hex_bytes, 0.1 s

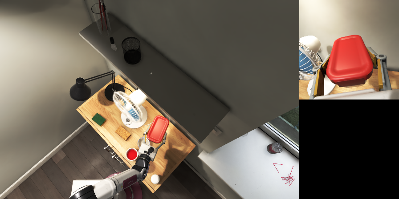R 45 1194 299, 39 28 88, 92 -1 -40, 97. Camera 1489, 0 92 40, 100 0 0

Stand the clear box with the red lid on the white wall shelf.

8547C57C77687FF82C64F
